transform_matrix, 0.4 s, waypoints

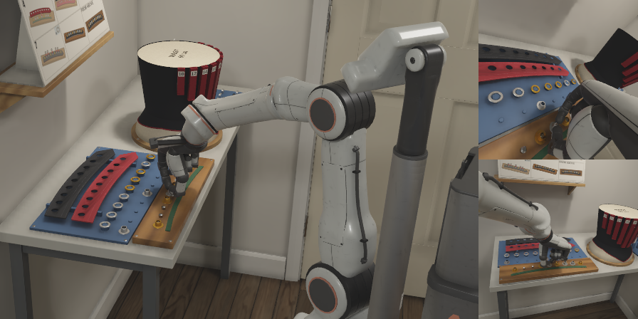R 601 -240 16, 0 0 -100, 78 -63 0, 0, tips 25 52 154, 27 80 157, 9 64 89, -15 61 79, -31 59 72. Base. Camera -259 1199 955, 38 -81 -45, -89 -45 6
matrix: 0.630 0.777 0.004 0.601 0.777 -0.630 0.000 -0.240 0.003 0.003 -1.000 0.016; gripper: 0.000; thumb: 0.025 0.052 0.154; index: 0.027 0.080 0.157; middle: 0.009 0.064 0.089; ring: -0.015 0.061 0.079; little: -0.031 0.059 0.072
base: 0.000 0.000 0.000

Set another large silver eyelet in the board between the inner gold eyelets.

matrix: 0.630 0.777 0.003 0.601 0.777 -0.630 0.000 -0.239 0.002 0.003 -1.000 0.018; gripper: 0.001; thumb: 0.025 0.049 0.155; index: 0.027 0.081 0.157; middle: 0.009 0.064 0.090; ring: -0.015 0.062 0.079
